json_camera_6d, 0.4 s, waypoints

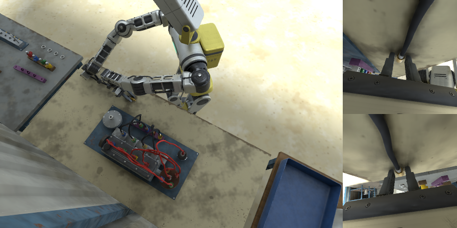R -581 -276 1368, -58 -2 82, -50 80 -33, 25. L -257 -103 1298, 56 60 57, 50 -80 33, 25. Base. Camera 1176, 1 -38 -92
{"right": {"position": [-0.581, -0.276, 1.368], "rotation": [0.648, 0.600, 0.469, -0.498, 0.800, -0.334], "gripper": 0.025}, "left": {"position": [-0.257, -0.103, 1.298], "rotation": [-0.654, -0.101, 0.750, 0.504, -0.797, 0.332], "gripper": 0.025}, "base": [0.000, 0.000, 0.000]}

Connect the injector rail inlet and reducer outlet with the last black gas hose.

{"right": {"position": [-0.580, -0.276, 1.370], "rotation": [0.646, 0.600, 0.472, -0.498, 0.800, -0.335], "gripper": 0.000}, "left": {"position": [-0.257, -0.102, 1.300], "rotation": [-0.655, -0.103, 0.748, 0.505, -0.796, 0.333], "gripper": 0.000}, "base": [0.000, 0.000, 0.000]}
